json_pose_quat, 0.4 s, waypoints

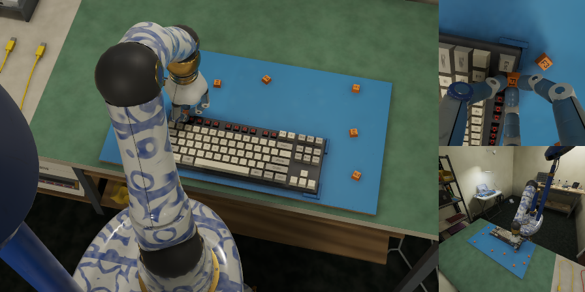R 430 74 904, -1 0 -100, 94 -33 -1, 8, tips 0 -15 147, 13 9 147, -5 3 145. Base. Camera -254 -189 2132, 44 13 -89, 22 -97 -3
{"arm": {"position": [0.430, 0.074, 0.904], "rotation": [0.002, -0.815, -0.579, 0.002], "gripper": 0.008, "thumb": [0.000, -0.015, 0.147], "index": [0.013, 0.009, 0.147], "middle": [-0.005, 0.003, 0.145]}, "base": [0.000, 0.000, 0.000]}

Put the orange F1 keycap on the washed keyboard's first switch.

{"arm": {"position": [0.428, 0.072, 0.917], "rotation": [0.002, -0.820, -0.572, 0.002], "gripper": 0.000, "thumb": [0.000, -0.011, 0.145], "index": [0.008, 0.005, 0.144], "middle": [-0.002, 0.002, 0.144]}}
